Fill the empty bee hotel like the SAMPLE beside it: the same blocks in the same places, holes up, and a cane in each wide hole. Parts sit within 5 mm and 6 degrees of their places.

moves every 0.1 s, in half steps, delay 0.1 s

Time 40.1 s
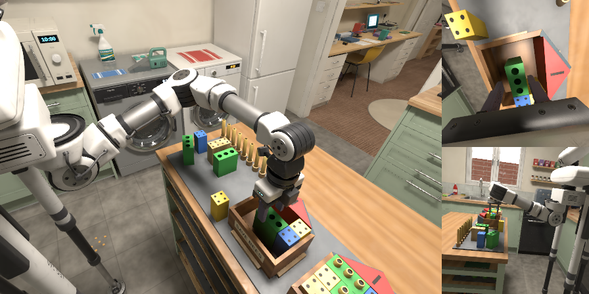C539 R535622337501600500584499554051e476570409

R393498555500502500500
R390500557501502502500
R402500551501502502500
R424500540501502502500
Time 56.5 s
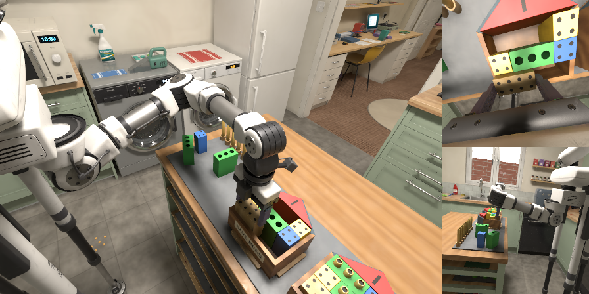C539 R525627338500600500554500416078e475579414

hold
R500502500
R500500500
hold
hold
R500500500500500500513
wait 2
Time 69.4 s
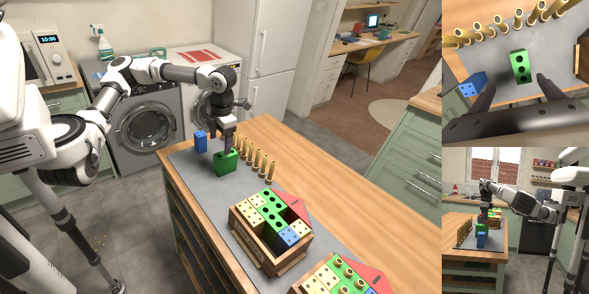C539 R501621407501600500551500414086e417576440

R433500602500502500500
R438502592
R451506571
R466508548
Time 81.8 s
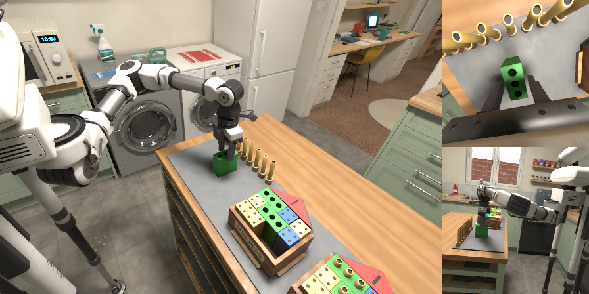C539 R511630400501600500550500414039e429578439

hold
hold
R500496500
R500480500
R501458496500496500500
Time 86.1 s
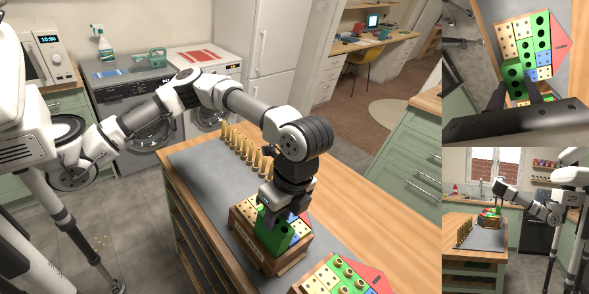C539 R536611322500600500584500554039e484566395

hold
R500504500
R500532500
R500560500
R500568500
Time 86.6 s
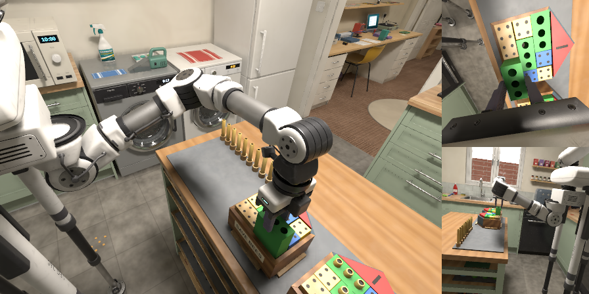C539 R536615322500600500584500554039e484569396

R499556498
R499534498
R499516498
R500504500
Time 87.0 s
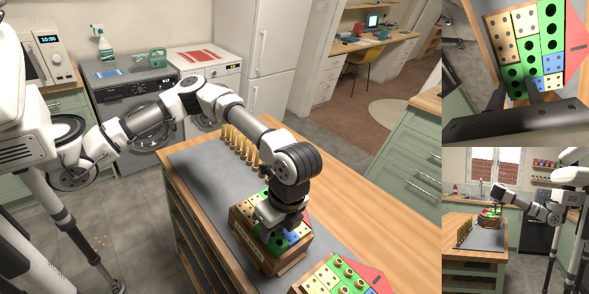C539 R536625322500600500584500554039e485572397

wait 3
R500500500500500500510
R500500500500500500508
hold
hold
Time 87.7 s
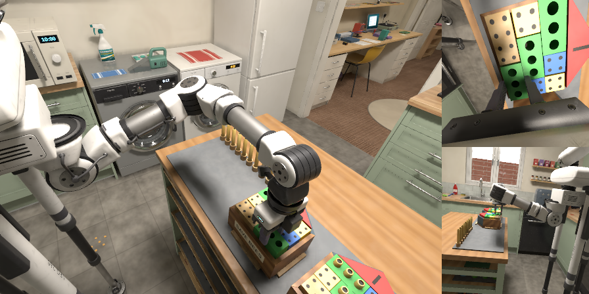C539 R536625322500600500584500554039e485573397

hold
hold
R500492500
R500476500
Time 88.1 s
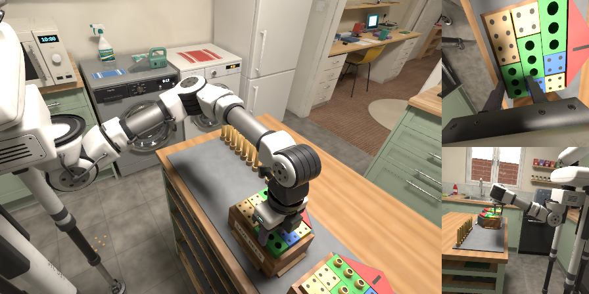C539 R536625322500600500584500554047e485572397

R503468510
R506474527
R513486557
R518494587
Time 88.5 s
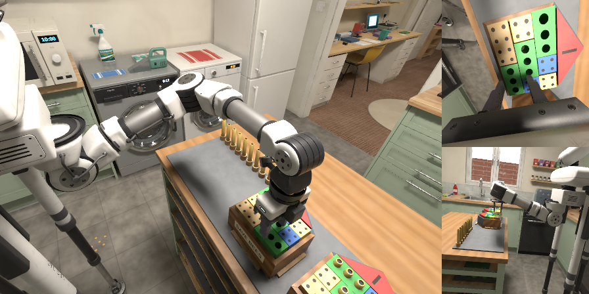C539 R537620327500600500584500554047e483570399

R524498608
R525500618
R526502622
R527502623
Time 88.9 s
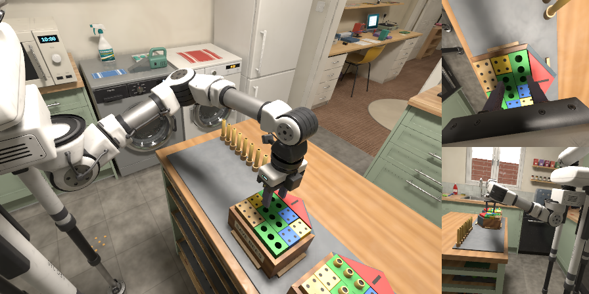C539 R542620350500600500584500554047e475572411

R529500623
R528500621
R524502614
R523504602
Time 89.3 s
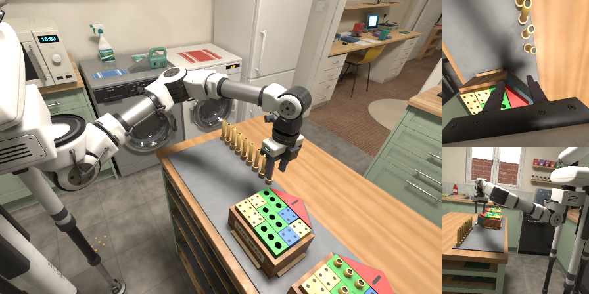C539 R547620374500600500584500554047e468575418

R518510578
R511522551
R506528525
R503530510
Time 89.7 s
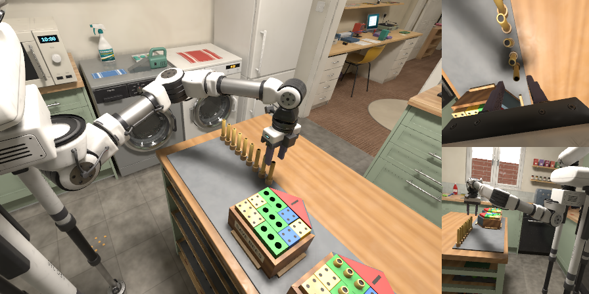C539 R549623386500600500584500554047e466577421

R500524500
R499516498
R500508500
hold
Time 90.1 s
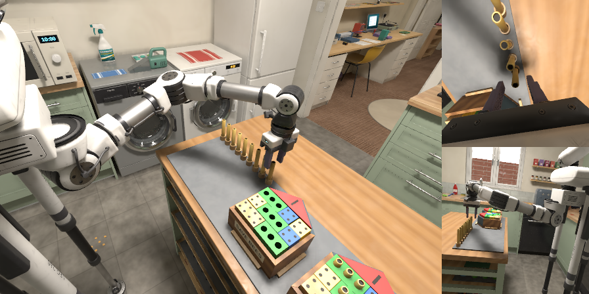C539 R549627386500600500584500554047e466579421

hold
hold
R500498500500500500460
hold
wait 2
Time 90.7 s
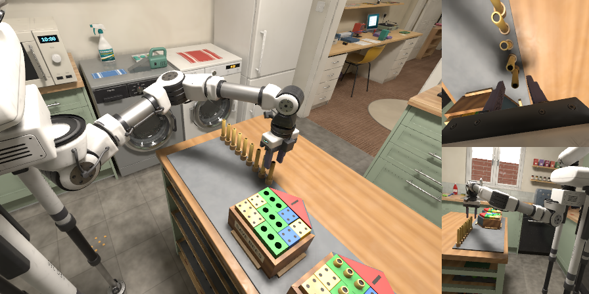C539 R549627387500600500584500554031e466579421

hold
hold
R500490500
R500470500
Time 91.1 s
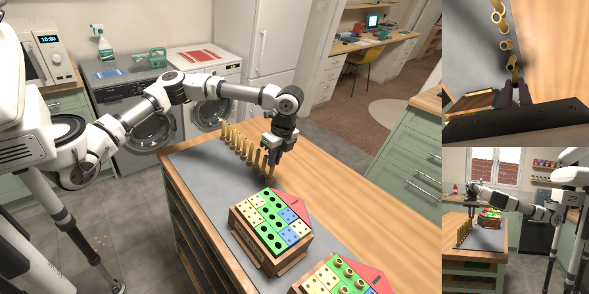C539 R549627387500600500584500554013e466579421

R499440498
R499410496
R495396483
R488400460
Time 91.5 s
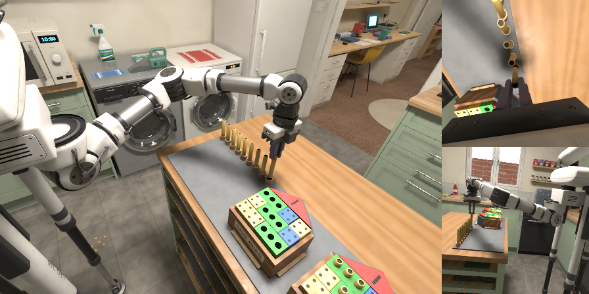C539 R549613386500600500584500554013e466571418

R481424431
R473452404
R467476385
R463492378
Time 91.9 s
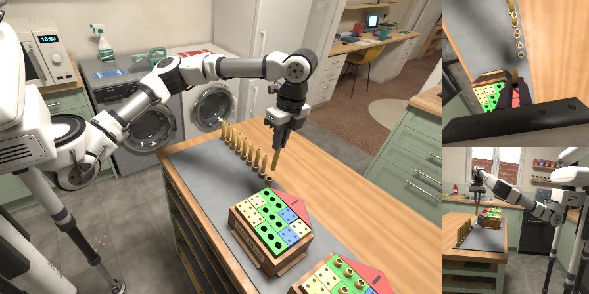C539 R545600371500600500584500554013e469564412

R462498376
R462500376
R466500381
R468500387
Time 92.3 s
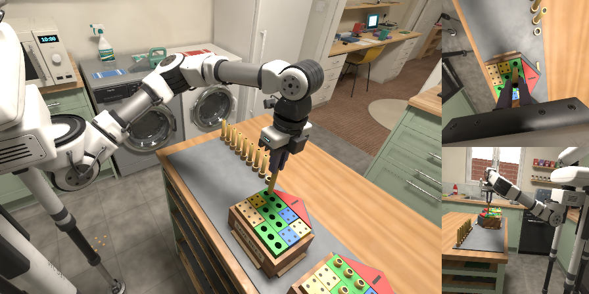C539 R538599345500600500584500554013e474561404

R472500406
R479502431
R488506460
R495514483
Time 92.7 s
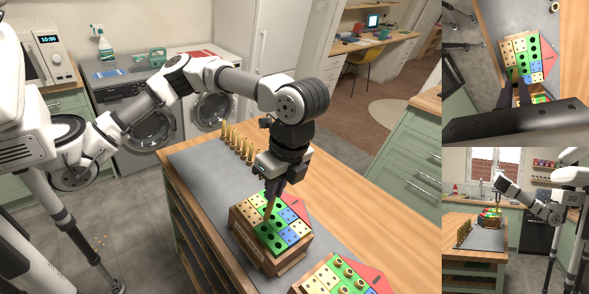C539 R533599328500600500584500554013e478559398

R499518496
R501516502
hold
R500504500
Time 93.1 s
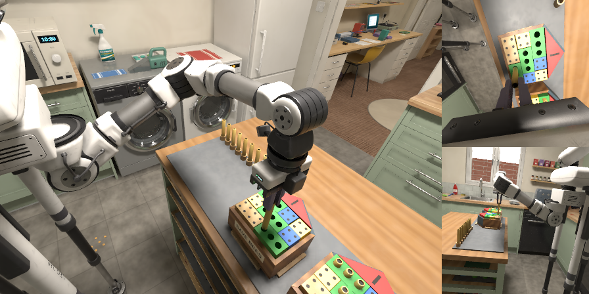C539 R533602327500600500584500554013e478560398

hold
hold
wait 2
R500502500
R499506498
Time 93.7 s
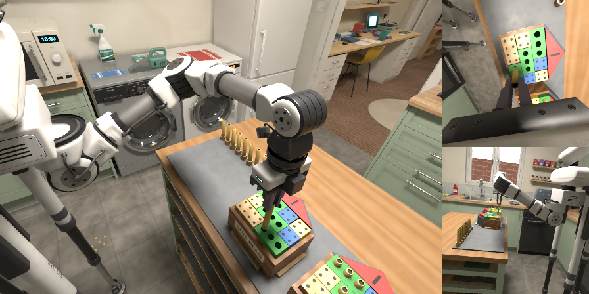C539 R533603327500600500584500554013e478560398

R499510498
R500510500
hold
hold
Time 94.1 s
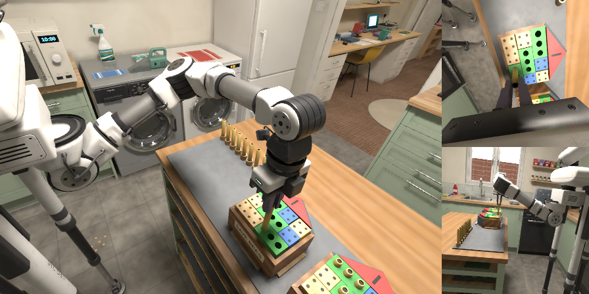C539 R533604327500600500584500554013e479561398

hold
R500520500
R500544500
R500568500
R500578500
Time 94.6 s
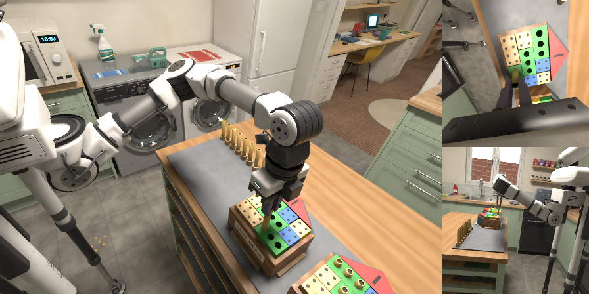C539 R533610327500600500584500554013e480564400

R500572500
R500556500
R500534500
R498518501
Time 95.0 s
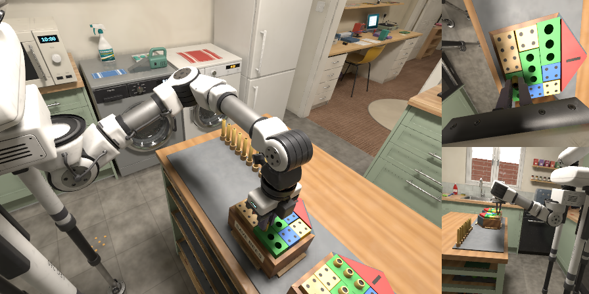C539 R533623327500600500584500554013e481569401

R500506500
hold
hold
R500500500500502500514
hold
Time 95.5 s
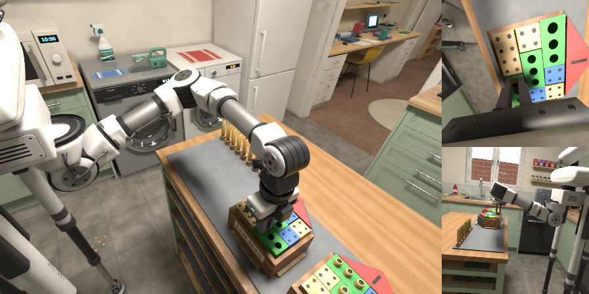C539 R533625327500600500584500554013e481570401

hold
hold
hold
hold
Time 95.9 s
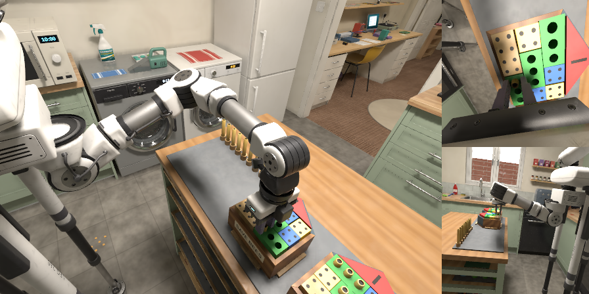C539 R532625327500600500585500553027e481570402

R500490500
R500474500
R502464506
R503464518
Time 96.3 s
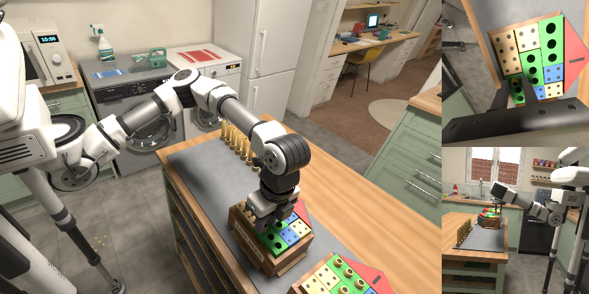C539 R533621327500600500585500553027e480568401

R509474543
R514488575
R518498601500498500500
R523500616
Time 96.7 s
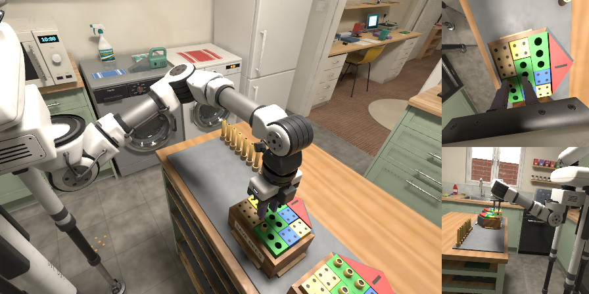C539 R534617338500600500585500553027e475568408

R525500622
R523500623
R523502623
R523500623
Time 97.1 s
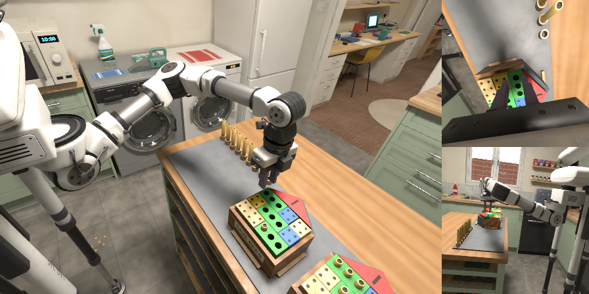C539 R539617362500600500584500554027e466570418

R524500620
R522500614
R519506599
R514512573
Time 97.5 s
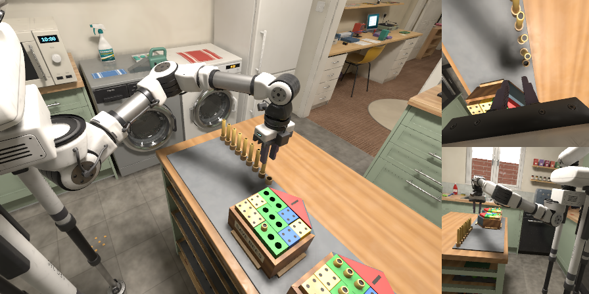C539 R543617386500600500584500554027e461573423

R509524543
R504534520
R502538506
R500532500
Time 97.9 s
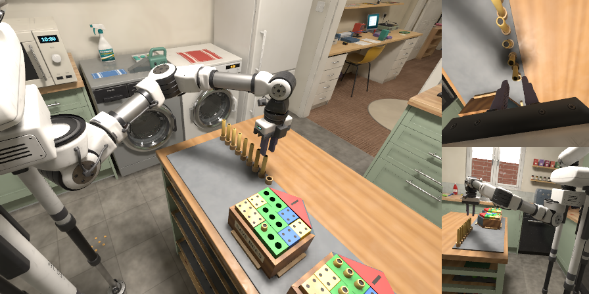C539 R544622394500600500584500554027e460576425

R500524500
R500516500
R500510500
hold
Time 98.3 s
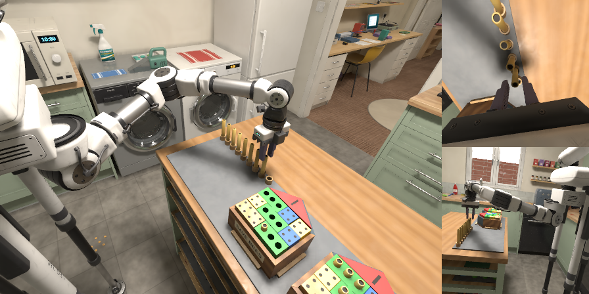C539 R545627394500600500584500554027e460578426

hold
hold
R500498500500500500480
hold
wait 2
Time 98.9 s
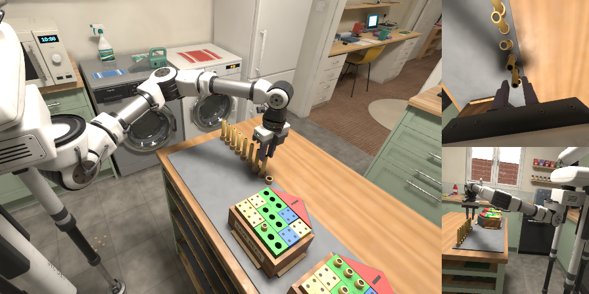C539 R545627394500600500584500554015e460578426

hold
hold
R500490500
R500470500
R499440498
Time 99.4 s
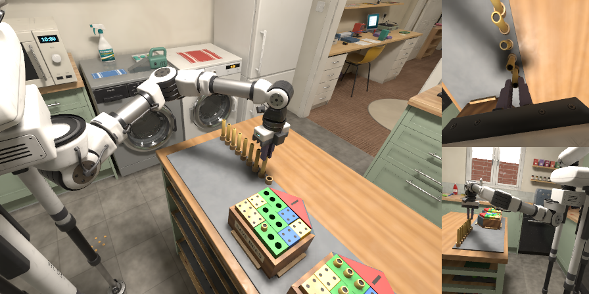C539 R545626394500600500584500554013e460577425

R499408496
R499390482
R495390457
R491408428
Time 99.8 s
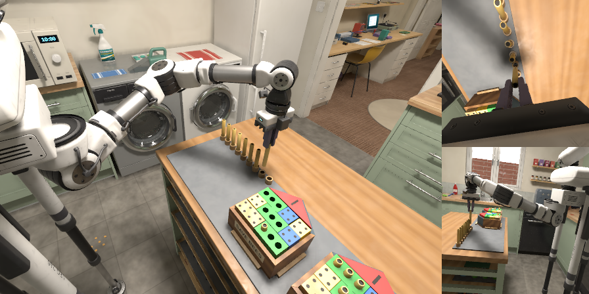C539 R544607392500600500584500554013e461567421

R486434400
R484460379
R484484371
R484496371
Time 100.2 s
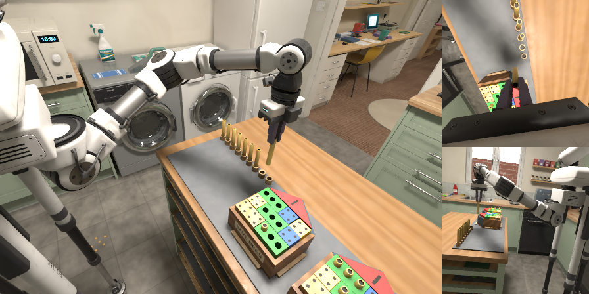C539 R542595371500600500584500554013e466560413

R484500371
R484500371
R482500372
R484502377
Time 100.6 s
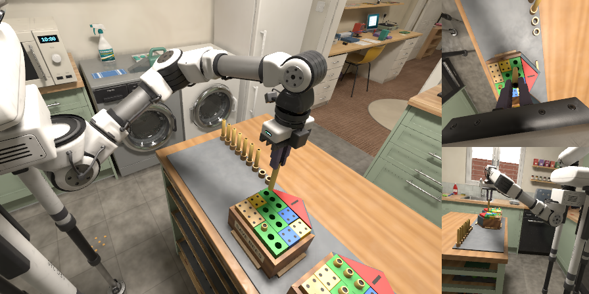C539 R539595345500600500584500554013e474558402

R485502388e546510444
R488508412e545526455
R492520440e532528474
R497530470
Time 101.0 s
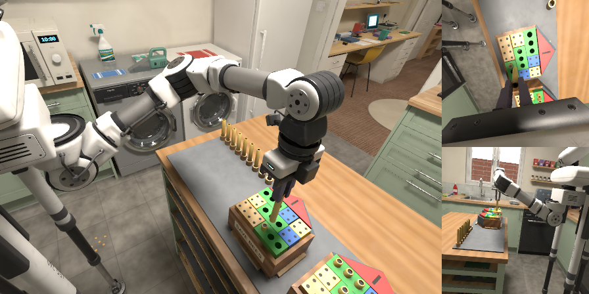C539 R536596324500600500584500554013e482561393

R498530488
R499524498
R500516500
R501510502
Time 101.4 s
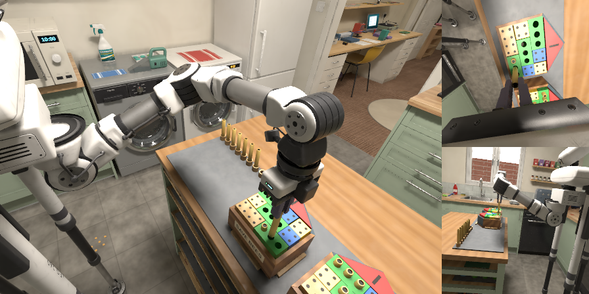C539 R536602321500600500584500554013e483563393

hold
hold
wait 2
R502502499
R502506499
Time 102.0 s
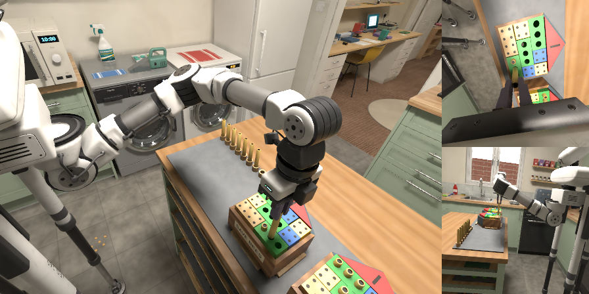C539 R536602321500600500584500554013e483563393

R502510499
R501510502
hold
hold
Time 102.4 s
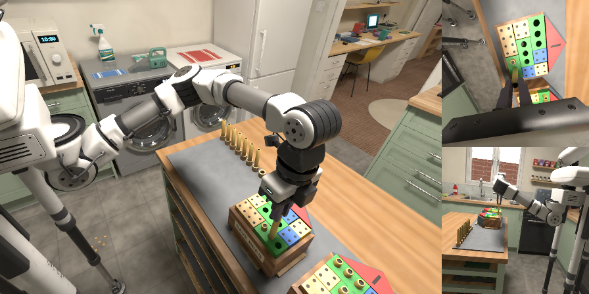C539 R536604322500600500584500554013e483564393

hold
R499522498
R498546499
R498570501
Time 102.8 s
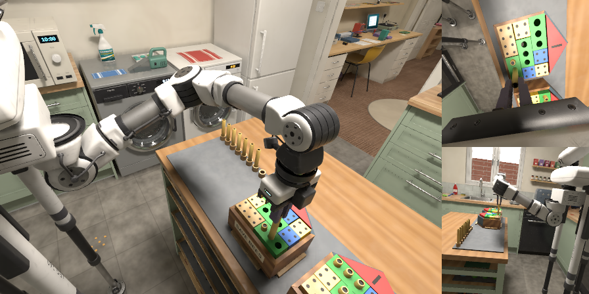C539 R536608321500600500584500554013e484566394

R500578500
R500572500
R499556498
R500534500
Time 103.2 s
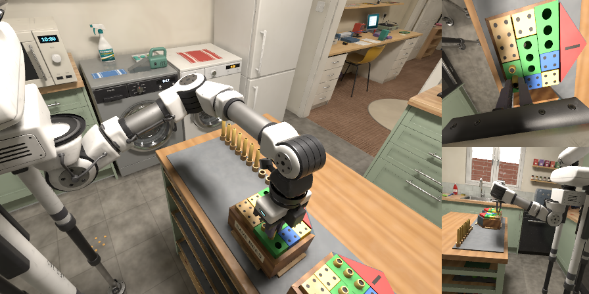C539 R536622321500600500584500554013e485572396

R500518500
hold
hold
R500502500500502500513
hold
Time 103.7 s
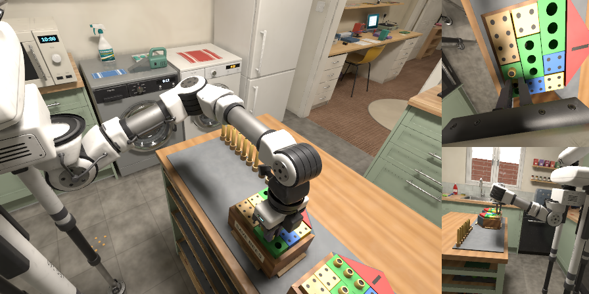C539 R536625321500600500585500553013e485573397

hold
hold
hold
hold
